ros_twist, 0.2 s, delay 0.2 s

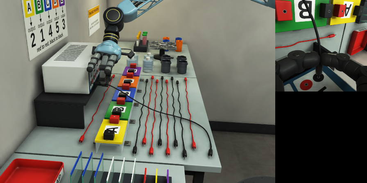R 766 383 144, -17 61 -78, -31 72 63, 0, tips 0 -14 157, 30 126 156, 0 8 159, -30 127 155. Base. Camera 215 1235 550, 39 -83 -39, -90 -44 2

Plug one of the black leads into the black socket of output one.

twist: {linear: {x: 0.017, y: 0.005, z: -0.001}, angular: {x: 0.00, y: -0.03, z: 0.02}}
gripper: {position: 0.000}
thumb: {thumb_x: 0.000, thumb_y: 0.000, thumb_z: 0.000}
index: {index_x: 0.000, index_y: 0.000, index_z: 0.000}
middle: {middle_x: 0.000, middle_y: 0.000, middle_z: 0.000}
ring: {ring_x: 0.000, ring_y: 0.000, ring_z: 0.000}
cmd_vel: {linear: {x: 0.000, y: 0.000}, angular: {z: 0.00}}
